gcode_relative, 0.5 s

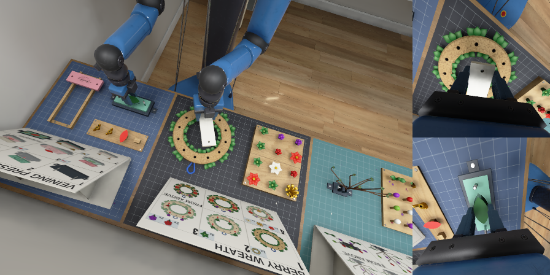R 459 -116 52, 0 0 -100, -98 -21 0, 31. L 387 189 98, 0 0 -100, -60 80 0, 50. Base. Camera 693 300 758, -33 -9 -94, -50 86 9

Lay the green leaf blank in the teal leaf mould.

T1 G91 G1 X0.0 Y0.0 Z-11.5 A0.0 B0.0 C0.0 S29.2
T2 G91 G1 X0.0 Y0.0 Z0.0 A0.0 B0.0 C0.0 S39.7
